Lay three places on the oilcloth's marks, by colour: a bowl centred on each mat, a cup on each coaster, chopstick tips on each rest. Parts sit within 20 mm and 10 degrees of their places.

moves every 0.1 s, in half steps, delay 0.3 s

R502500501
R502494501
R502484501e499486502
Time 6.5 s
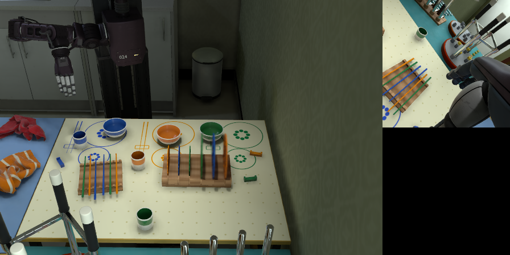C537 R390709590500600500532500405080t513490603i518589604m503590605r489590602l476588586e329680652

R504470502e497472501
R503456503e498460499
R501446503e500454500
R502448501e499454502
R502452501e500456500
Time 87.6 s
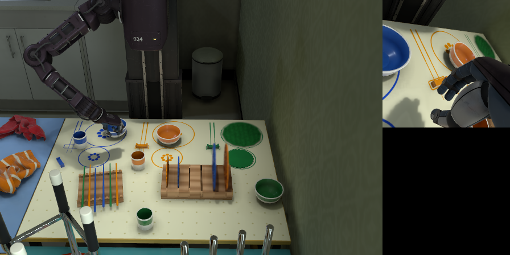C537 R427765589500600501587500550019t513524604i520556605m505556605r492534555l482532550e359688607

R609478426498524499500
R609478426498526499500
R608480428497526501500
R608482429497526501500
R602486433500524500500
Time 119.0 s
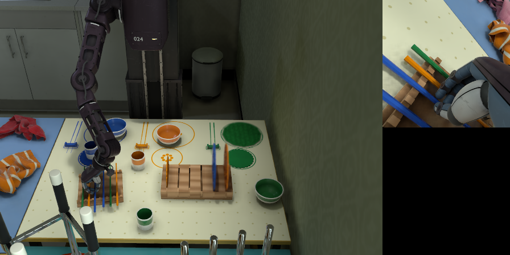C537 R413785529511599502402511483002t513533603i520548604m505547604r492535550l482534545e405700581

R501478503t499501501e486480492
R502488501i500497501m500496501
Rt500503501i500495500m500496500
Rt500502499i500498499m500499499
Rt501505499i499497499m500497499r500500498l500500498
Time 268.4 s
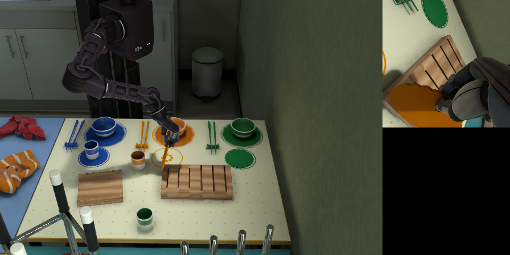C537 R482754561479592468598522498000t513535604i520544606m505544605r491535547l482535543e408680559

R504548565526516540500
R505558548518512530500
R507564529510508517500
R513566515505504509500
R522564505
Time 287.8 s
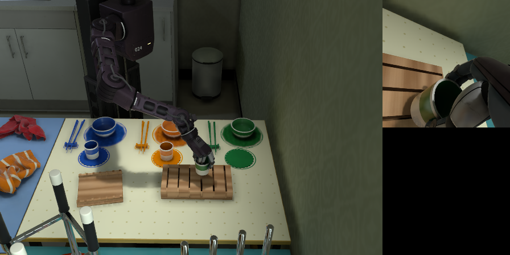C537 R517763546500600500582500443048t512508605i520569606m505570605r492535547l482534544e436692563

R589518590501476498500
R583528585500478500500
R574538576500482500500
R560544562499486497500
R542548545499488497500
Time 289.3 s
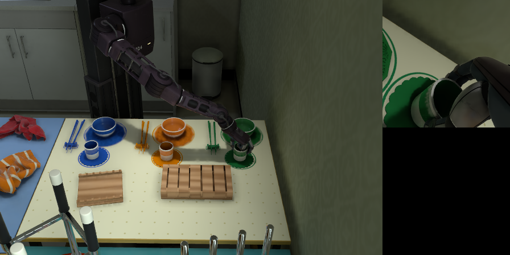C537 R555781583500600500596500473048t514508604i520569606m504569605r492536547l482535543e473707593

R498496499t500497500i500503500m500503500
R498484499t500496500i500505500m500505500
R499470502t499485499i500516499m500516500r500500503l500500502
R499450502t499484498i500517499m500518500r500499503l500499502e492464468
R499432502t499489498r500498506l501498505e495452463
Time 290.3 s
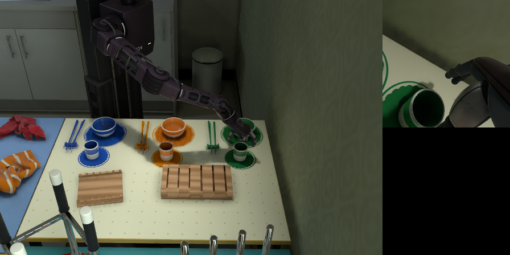C537 R555767583500600500596500473080t513489603i520589604m505590605r492534552l482533547e470698585

R501466503
R501484503
hold
hold
R498500504
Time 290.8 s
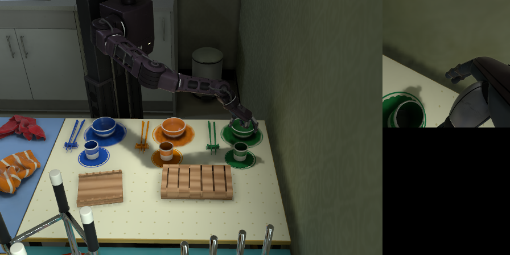C537 R555751583500600501596500473080t513489603i520589604m506590605r492534555l482533550e468689580

hold
hold
hold
hold
hold
R499500502
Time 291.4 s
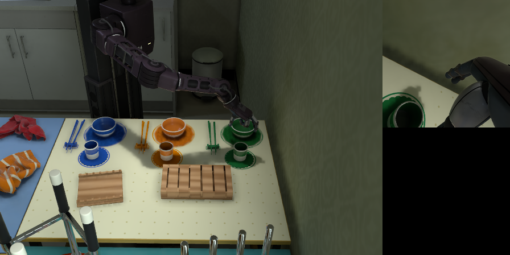C537 R555750583500600501596500473080t513489603i520589604m506590605r492534555l482533550e468689579

hold
hold
hold
hold
hold
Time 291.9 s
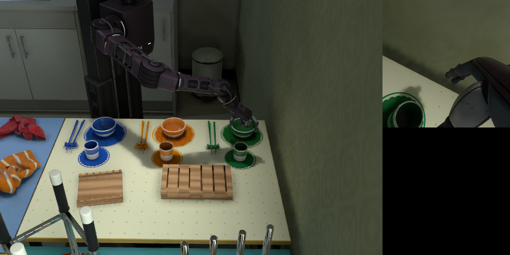C537 R555750583500600501596500473080t513489603i520589604m506590605r492534555l482533550e468689579

hold
hold
hold
hold
hold
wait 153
done
